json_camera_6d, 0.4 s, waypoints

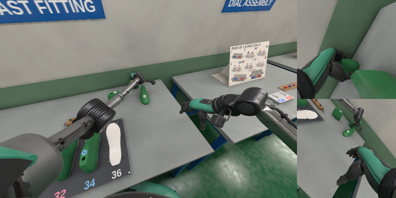R 196 91 449, 2 71 70, -57 -57 59, 96, tips 15 -9 124, 21 103 125, 4 103 125, -13 103 122, -28 102 103. L -108 -123 806, -37 46 81, -3 86 -50, 41, tips 15 -17 124, 21 -73 125, 4 -74 125, -13 -78 122, -27 -86 110. Base. Camera 1355, -1 -72 -69
{"right": {"position": [0.196, 0.091, 0.449], "rotation": [-0.822, 0.409, -0.396, -0.569, -0.569, 0.594], "gripper": 0.096, "thumb": [0.015, -0.009, 0.124], "index": [0.021, 0.103, 0.125], "middle": [0.004, 0.103, 0.125], "ring": [-0.013, 0.103, 0.122], "little": [-0.028, 0.102, 0.103]}, "left": {"position": [-0.108, -0.123, 0.806], "rotation": [0.928, 0.207, 0.309, -0.025, 0.863, -0.504], "gripper": 0.041, "thumb": [0.015, -0.017, 0.124], "index": [0.021, -0.073, 0.125], "middle": [0.004, -0.074, 0.125], "ring": [-0.013, -0.078, 0.122], "little": [-0.027, -0.086, 0.110]}, "base": [0.000, 0.000, 0.000]}

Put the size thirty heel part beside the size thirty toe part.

{"right": {"position": [0.196, 0.091, 0.449], "rotation": [-0.822, 0.409, -0.396, -0.569, -0.569, 0.594], "gripper": 0.096, "thumb": [0.015, -0.009, 0.124], "index": [0.021, 0.103, 0.125], "middle": [0.004, 0.103, 0.125], "ring": [-0.013, 0.103, 0.122], "little": [-0.028, 0.102, 0.103]}, "left": {"position": [-0.108, -0.123, 0.806], "rotation": [0.928, 0.207, 0.309, -0.025, 0.863, -0.504], "gripper": 0.023, "thumb": [0.016, -0.026, 0.123], "index": [0.021, -0.067, 0.125], "middle": [0.004, -0.070, 0.125], "ring": [-0.013, -0.067, 0.122], "little": [-0.028, -0.090, 0.109]}, "base": [0.000, 0.000, 0.000]}
